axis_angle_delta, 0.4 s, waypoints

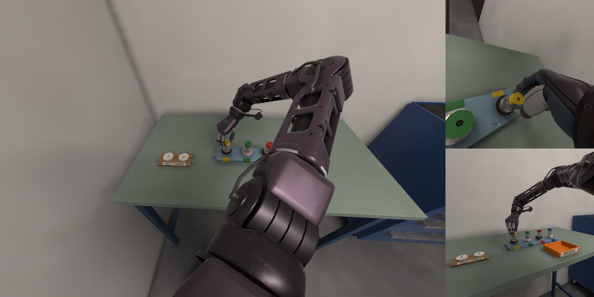R 292 -479 937, 1 0 -100, 44 90 0, 19, tips 13 23 104, 20 54 106, 5 55 106, -8 35 47, -18 35 43. Base. Head -61 46. Camera 88 -74 1370, 34 -61 -72, -88 -48 0

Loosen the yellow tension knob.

position: 0.2 -0.1 0.0; rotation: 0.00 0.01 1.00 18.2; gripper: 0.5; thumb: -0.1 1.7 -0.5; index: -0.2 -1.0 -0.3; middle: 0.0 -0.9 -0.4; ring: 0.0 0.1 -0.1; little: 0.0 0.0 0.0
base: 0.0 0.0 0.0
